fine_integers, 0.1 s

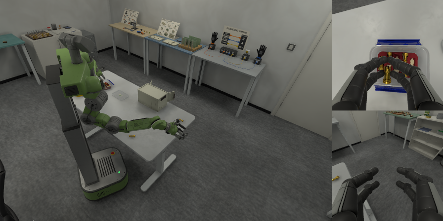R 600 -473 234, 82 -20 -54, -24 -97 0, 40, tips 18 -28 147, 18 28 146, -18 28 147, -18 -28 146. L 261 732 90, 36 18 -92, 22 -97 -10, 0, tips 18 6 146, 18 -7 146, -18 -14 146, -18 14 146. Base. Camera 14 -1196 1202, 38 66 -64, 89 -45 6
59979,-47260,23361,26359,-3188,14464,3982,1842,-2770,14674,1842,2812,14648,-1842,2764,14654,-1842,-2805,14646,26076,73174,8992,-29288,-3016,-5822,0,1842,623,14602,1842,-693,14606,-1842,-1416,14634,-1842,1356,14637,0,0,0

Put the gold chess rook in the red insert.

59980,-47263,23360,26355,-3185,14467,3982,1842,-2770,14674,1842,2812,14648,-1843,2764,14654,-1842,-2805,14646,26135,73170,8567,-29218,-2918,-5275,0,1842,397,14519,1842,-321,14430,-1842,-990,14441,-1842,859,14438,0,0,0
